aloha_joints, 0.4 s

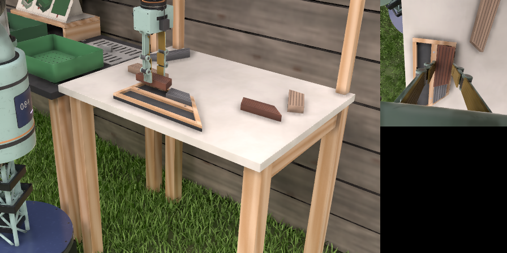R joints -17 33 132 1 15 -131, 563 164 85, 0 0 -100, 55 84 1, 54. Torso joints 163. Base. Camera 899 -1517 726, -11 89 -45, 99 13 2
[-0.297, 0.568, 2.306, 0.012, 0.262, -2.278, 0.31, 0.163, 0.000, 0.000, 0.000]

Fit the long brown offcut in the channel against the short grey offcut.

[-0.297, 0.570, 2.305, -0.001, 0.270, -2.297, 0.25, 0.163, 0.000, 0.000, 0.000]
